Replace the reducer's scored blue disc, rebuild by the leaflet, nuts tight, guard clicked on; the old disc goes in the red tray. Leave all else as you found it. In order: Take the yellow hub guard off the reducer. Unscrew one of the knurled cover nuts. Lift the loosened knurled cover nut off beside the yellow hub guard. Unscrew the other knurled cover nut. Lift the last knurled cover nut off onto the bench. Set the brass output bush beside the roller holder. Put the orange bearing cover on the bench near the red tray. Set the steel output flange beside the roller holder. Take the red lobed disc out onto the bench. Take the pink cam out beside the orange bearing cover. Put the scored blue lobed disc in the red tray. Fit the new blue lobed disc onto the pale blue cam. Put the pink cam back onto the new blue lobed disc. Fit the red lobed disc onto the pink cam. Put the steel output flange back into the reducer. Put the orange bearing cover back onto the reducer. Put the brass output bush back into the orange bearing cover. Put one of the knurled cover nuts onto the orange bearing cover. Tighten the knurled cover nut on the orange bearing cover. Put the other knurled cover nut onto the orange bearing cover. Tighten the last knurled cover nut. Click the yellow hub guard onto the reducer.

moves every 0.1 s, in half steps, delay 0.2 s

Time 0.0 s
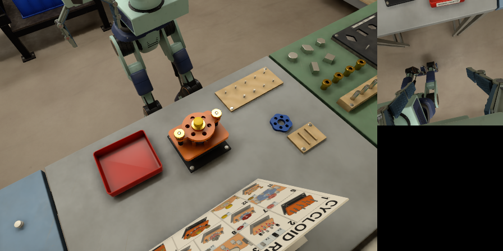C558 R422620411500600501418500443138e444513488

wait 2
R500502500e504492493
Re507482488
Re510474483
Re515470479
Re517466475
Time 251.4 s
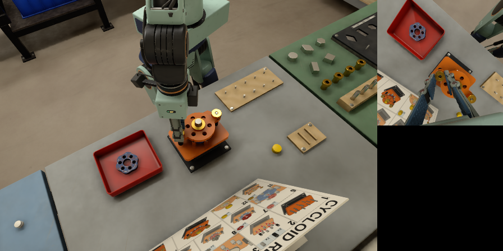C558 R488637333500600501519499598027e493504394

R502502497497598501500
R504502498497560501500
R504502498498522499500
hold
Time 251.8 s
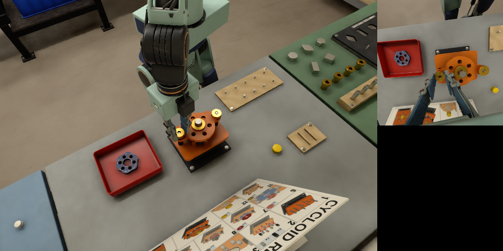C558 R488637333500600501582500557027e498505394

hold
R504502498500492500511
R504502498500478500500
R503502499498444499500
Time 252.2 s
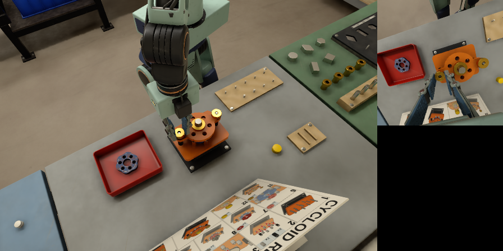C558 R488637333500600500587500549027e498505394

R499500502500412500500
R497500501499398502500
R501500498499396502500
R500500500500396500500e471500502
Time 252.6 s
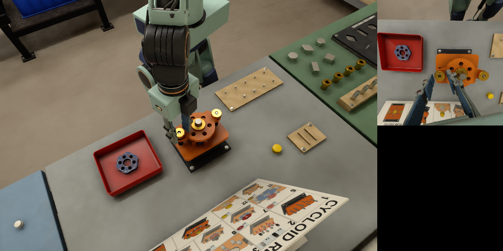C558 R488638333500600500560500580038e496505394

R500500500502396501500
R498500499502394501500
R500500500500394500500
R500500500500396500500
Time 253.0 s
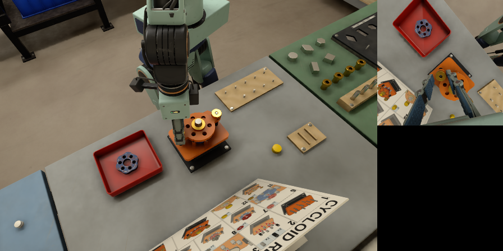C558 R488638332499600500484500599038e491504394

R500500500500396500500e472500500
R500502500502396501500
R499502502501396503500
R500500500500394500500
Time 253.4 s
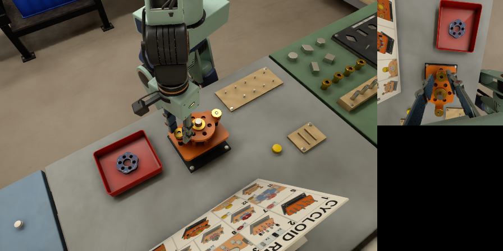C558 R488638332500600500412500548039e484505394

R500500500500394500500
R498500499502394501500e469504501
R500500500502396501500
R499500502500396500500
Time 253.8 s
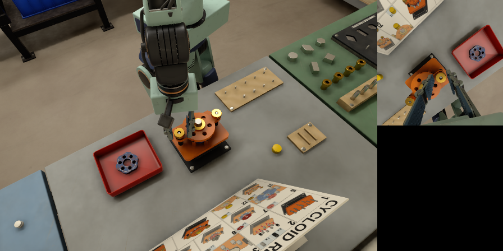C558 R488638332500600500402500479038e481505394

R500500500500396500500
R500500500501394503500
R500502500501394503500e466508499
R500502500502394501500
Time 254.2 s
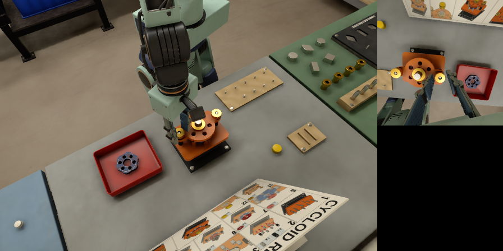C558 R488638333500600500447500415038e475506394

R499500502501394498500
R500500500500396500500
R500502500502402501500
R500500500502440501500
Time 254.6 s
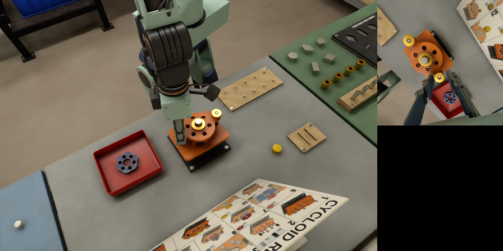C558 R488638332500600500535500406039e465509394

R500500500
hold
hold
R500500500500508500462
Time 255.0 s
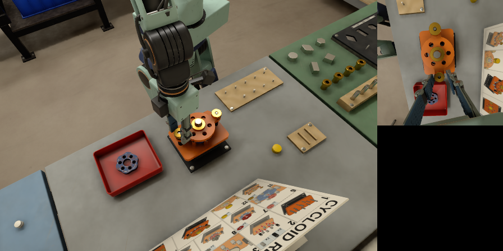C558 R488638333499600500567501426038e463510394

R500500500498522499500
R500500500498554499500
R501500498498586499500
R504500498500604500500
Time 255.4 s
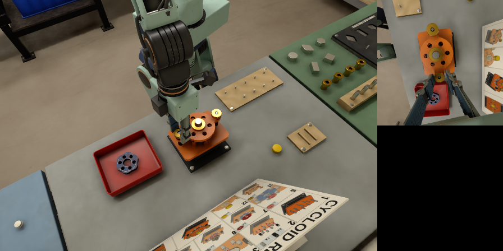C558 R488638333500600500560500420030e464509394

R502500497498606499500e528492500
R502500497498606499500
R502500497498604499500
R502498497498604499500
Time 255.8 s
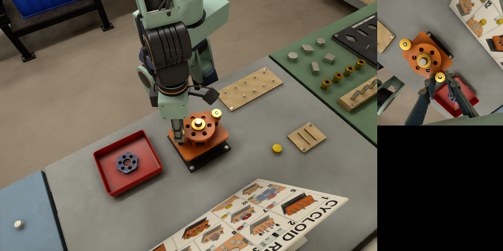C558 R488638333500600500492500400027e470507394

R503498495498606499500
R503498495498604499500
R503498495498606499500
R503498495497606501500
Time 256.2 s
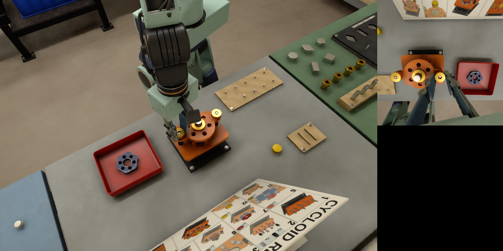C558 R488638333500600501424500435027e477506394

R503498495496606500500
R503498495497606498500e519496504
R503498495498606499500
R505498496498604499500
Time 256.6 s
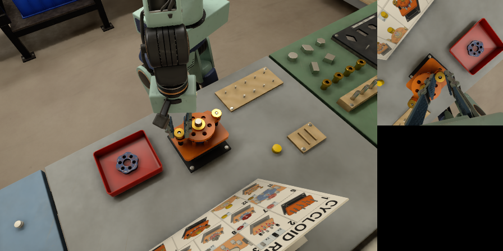C558 R488638333500600501400499510027e483505394

R505498496498606499500
R505498496498606499500
R505498496497604498500
R505498496497604498500e517498503
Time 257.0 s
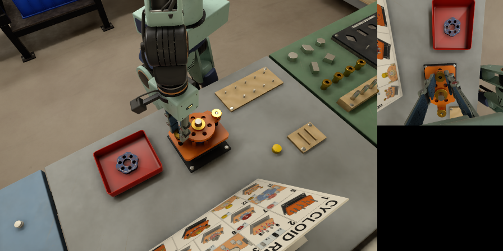C558 R488638333499600501438499578027e488505394

R505498496498606499500
R505498496498604499500
R505498496498606499500
R505498496498604499500
